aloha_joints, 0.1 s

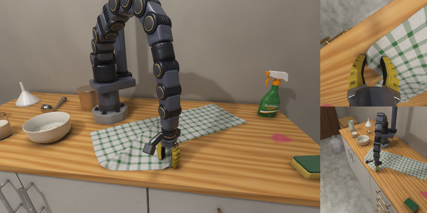R joints 1 20 -5 24 15 8 74, 410 22 918, 0 0 -100, -98 -19 0, 33. Camera 713 -247 1297, -71 55 -43, 61 79 0
[0.023, 0.347, -0.095, 0.428, 0.254, 0.133, 1.290, 0.37]

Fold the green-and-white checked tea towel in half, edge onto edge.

[0.021, 0.347, -0.093, 0.431, 0.255, 0.129, 1.286, 0.27]
